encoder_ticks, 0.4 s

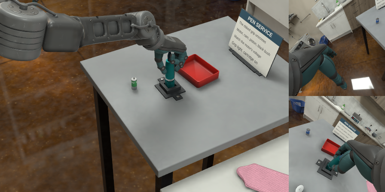R joints 71 103 -94 108 62 -33 38, 439 -588 81, 4 -1 -100, 96 -27 4, 21, tips 16 28 124, 24 65 125, 7 64 125, -10 42 56. L joints 19 -8 -55 119 -21 -114 44, 382 -78 137, 0 0 -100, -100 0 0, 96, tips 15 12 123, 21 -106 124, 4 -106 125, -13 -107 122. Torso joints 401. Camera -370 -1308 916, 53 54 -66, 71 -70 -1
2858,3217,981,3274,2754,1676,2480,21,16,28,124,24,65,125,7,64,125,-10,42,56,2262,1953,1426,3405,1805,756,2545,96,15,12,123,21,-106,124,4,-106,125,-13,-107,122,401

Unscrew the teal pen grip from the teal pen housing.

2803,3205,1028,3181,3215,1728,1853,7,16,38,122,23,59,124,7,59,123,-10,42,56,2262,1953,1426,3405,1805,755,2545,96,15,12,123,21,-106,124,4,-106,125,-13,-107,122,402
